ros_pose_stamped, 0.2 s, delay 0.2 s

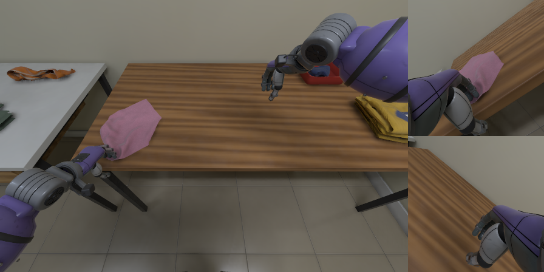R 611 -216 183, 0 0 -100, 99 12 0, 35, tips 15 22 124, 21 72 125, 4 72 125, -13 73 122. L 433 331 8, 22 -1 -97, -97 1 -22, 50, tips 14 -15 124, 22 -78 125, 3 -81 126, -13 -80 122. Base. Head 0 52. Camera 168 0 506, 62 0 -78, 0 -100 0
right_pose: {position: {x: 0.6105, y: -0.2163, z: 0.1828}, orientation: {x: -0.665, y: -0.747, z: 0.000, w: 0.000}}
right_gripper: {position: 0.0353}
right_thumb: {thumb_x: 0.0146, thumb_y: 0.0219, thumb_z: 0.1242}
right_index: {index_x: 0.0210, index_y: 0.0722, index_z: 0.1252}
right_middle: {middle_x: 0.0039, middle_y: 0.0722, middle_z: 0.1252}
right_ring: {ring_x: -0.0125, ring_y: 0.0729, ring_z: 0.1218}
left_pose: {position: {x: 0.4332, y: 0.3312, z: 0.0078}, orientation: {x: -0.698, y: 0.707, z: -0.082, w: 0.077}}
left_gripper: {position: 0.0501}
left_thumb: {thumb_x: 0.0144, thumb_y: -0.0146, thumb_z: 0.1244}
left_index: {index_x: 0.0217, index_y: -0.0783, index_z: 0.1250}
left_middle: {middle_x: 0.0034, middle_y: -0.0811, middle_z: 0.1257}
left_ring: {ring_x: -0.0127, ring_y: -0.0796, ring_z: 0.1217}
base: {forward: 0.0000, left: 0.0000, turn_left: 0.000}
head: {pan: 0.000, tilt: 0.902}

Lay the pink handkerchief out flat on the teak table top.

right_pose: {position: {x: 0.6106, y: -0.2161, z: 0.1827}, orientation: {x: -0.665, y: -0.747, z: 0.001, w: 0.000}}
right_gripper: {position: 0.0355}
right_thumb: {thumb_x: 0.0147, thumb_y: 0.0217, thumb_z: 0.1242}
right_middle: {middle_x: 0.0039, middle_y: 0.0719, middle_z: 0.1251}
right_ring: {ring_x: -0.0125, ring_y: 0.0723, ring_z: 0.1217}
left_pose: {position: {x: 0.4179, y: 0.3301, z: -0.0050}, orientation: {x: -0.684, y: 0.683, z: -0.182, w: 0.179}}
left_gripper: {position: 0.0495}
left_thumb: {thumb_x: 0.0145, thumb_y: -0.0151, thumb_z: 0.1244}
left_index: {index_x: 0.0207, index_y: -0.0793, index_z: 0.1250}
left_middle: {middle_x: 0.0044, middle_y: -0.0785, middle_z: 0.1257}
left_ring: {ring_x: -0.0126, ring_y: -0.0794, ring_z: 0.1218}
base: {forward: 0.0001, left: 0.0000, turn_left: 0.000}
head: {pan: -0.002, tilt: 0.902}
